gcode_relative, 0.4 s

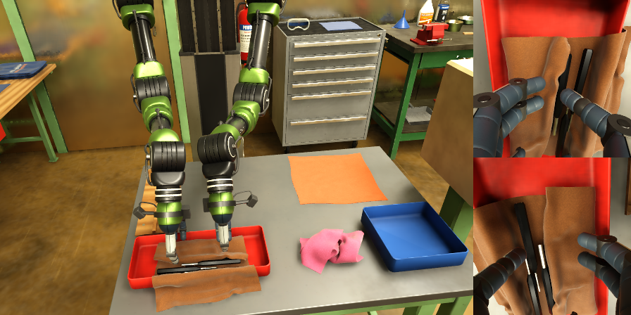R 747 -27 910, -5 -1 -100, -100 -4 5, 55, tips 0 -37 146, 12 35 147, -12 35 146. L 736 91 917, 3 0 -100, 99 11 3, 16, tips 0 17 145, 12 -16 147, -12 -16 147. Base. Camera 1353 162 1560, -84 -4 -54, -3 100 -4

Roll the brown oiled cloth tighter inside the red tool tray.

T1 G91 G1 X-0.6 Y1.9 Z2.3 A0.1 B-0.5 C0.0 S66.7
T1 M100 (thumb) 0.0 -3.5 0.0
T1 M100 (index) 0.0 3.8 0.0
T1 M100 (middle) 0.0 3.8 0.0
T2 G91 G1 X-2.2 Y1.5 Z-0.1 A0.0 B0.0 C0.0 S35.4
T2 M100 (thumb) 0.0 8.6 1.1
T2 M100 (index) 0.0 -8.2 -0.2
T2 M100 (middle) 0.0 -8.7 -0.2
